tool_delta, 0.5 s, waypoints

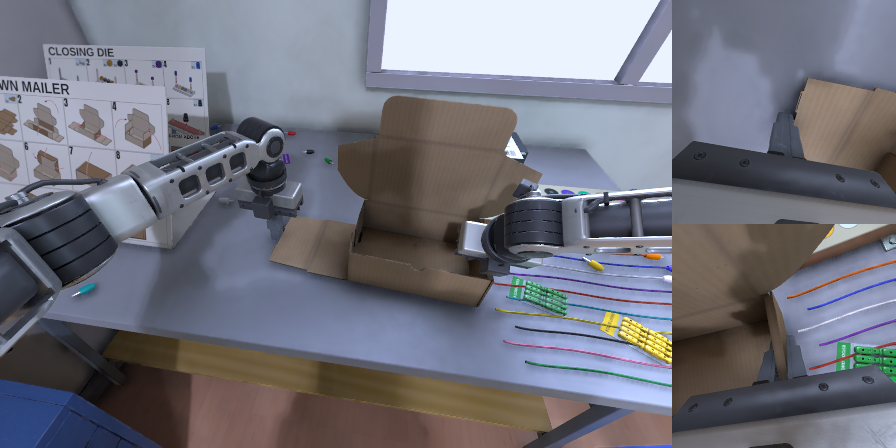R 257 427 374, 11 84 53, 97 3 -24, 9. L -122 447 452, -1 100 0, 97 1 -24, 0. Base. Head 2 43. Camera 459, 0 68 73, 100 0 0

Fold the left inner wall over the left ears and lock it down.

R500500500500500500491 L499510496498500501500 B500500500
